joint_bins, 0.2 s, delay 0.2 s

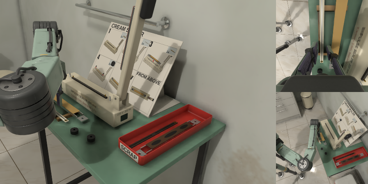R joints 84 93 -80 124 98 -97 -28, 591 -147 53, 0 0 -100, 93 -37 0, 27. Torso joints 530. Base. Camera 11 -690 477, 83 33 -44, 39 -92 5

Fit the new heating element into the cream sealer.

129 125 124 129 124 130 127 58 128 128 128 128
